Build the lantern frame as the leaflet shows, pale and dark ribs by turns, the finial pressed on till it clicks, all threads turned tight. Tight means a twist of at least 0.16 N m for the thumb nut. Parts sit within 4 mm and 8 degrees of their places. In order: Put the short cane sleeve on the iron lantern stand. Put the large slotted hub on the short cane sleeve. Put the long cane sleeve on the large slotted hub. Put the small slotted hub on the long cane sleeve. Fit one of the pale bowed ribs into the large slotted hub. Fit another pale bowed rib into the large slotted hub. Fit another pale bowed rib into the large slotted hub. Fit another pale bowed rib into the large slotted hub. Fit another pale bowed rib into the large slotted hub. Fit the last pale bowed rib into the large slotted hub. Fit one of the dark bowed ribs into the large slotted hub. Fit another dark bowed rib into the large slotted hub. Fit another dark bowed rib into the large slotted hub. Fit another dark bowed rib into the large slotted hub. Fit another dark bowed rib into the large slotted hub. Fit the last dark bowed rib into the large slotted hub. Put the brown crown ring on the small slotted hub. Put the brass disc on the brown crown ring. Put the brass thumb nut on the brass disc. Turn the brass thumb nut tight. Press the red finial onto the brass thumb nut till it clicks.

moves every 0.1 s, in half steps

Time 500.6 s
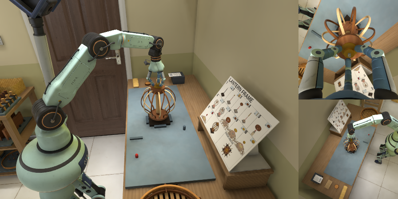C532 R513640521502600500593498536038t500473646i523514646m477513646e443562468

R502500498500390500500
R502500498500390500500
R502500498500390500500
R504500498500392500500
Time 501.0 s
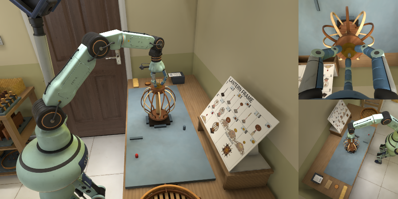C532 R513640521502600502537497593038t500473646i523514646m477513646e444562467

R504500498498392498500
R504500500498390498500
R502500502500390500500
R504500500500390500500
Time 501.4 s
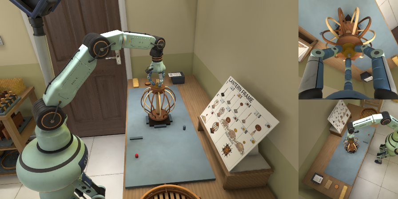C532 R514640521500600503457498590037t500473646i523514646m477513646e444563467

R504500500500388500500
R502500502500390500500
R502500504500392500500
R502500504500392500500
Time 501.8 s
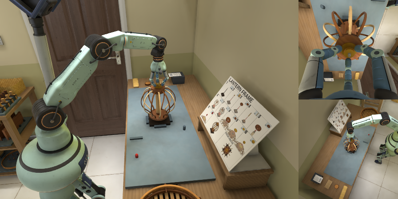C532 R514640521498600502405498530037t500473646i523514646m477513646e446564468

R502500504500390500500
R500500504500390498500
R500500502500416498500t500504500i496498500m503498500
R500500500500458500500
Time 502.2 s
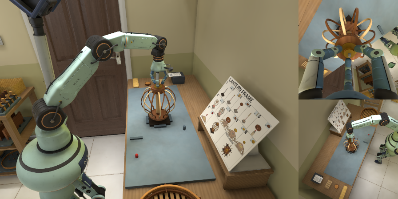C532 R515640522498600501407498463034t500475646i522513646m478513646e447566469

R500500500i496498500m503498500
Rt500504500i496497500m504498500
Rt500504500i496497500m500501500
Ri500499500m499501500
